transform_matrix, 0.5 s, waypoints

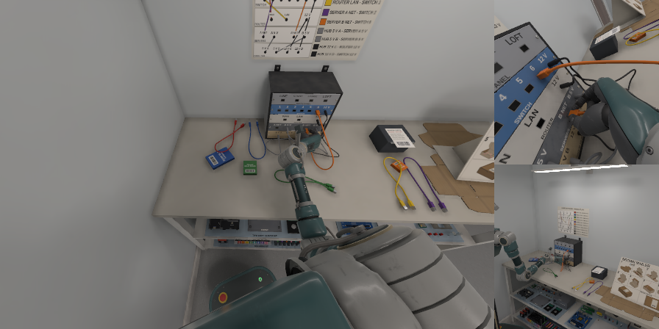R 549 -491 82, 87 -38 -32, -40 -92 0, 0, tips 15 37 123, 16 58 126, 7 45 63, -10 43 57, -22 41 51. Base. Camera 118 -30 633, 53 -21 -82, -37 -93 0
matrix: 0.291 -0.397 0.870 0.549 -0.123 -0.918 -0.378 -0.491 0.949 0.003 -0.316 0.082; gripper: 0.000; thumb: 0.015 0.037 0.123; index: 0.016 0.058 0.126; middle: 0.007 0.045 0.063; ring: -0.010 0.043 0.057; little: -0.022 0.041 0.051
base: 0.000 0.000 0.000

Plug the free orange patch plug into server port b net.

matrix: 0.304 -0.401 0.864 0.550 -0.126 -0.916 -0.381 -0.492 0.944 0.007 -0.329 0.082; gripper: 0.011; thumb: 0.015 0.029 0.124; index: 0.015 0.065 0.125; middle: 0.006 0.044 0.073; ring: -0.010 0.041 0.065; little: -0.022 0.040 0.056
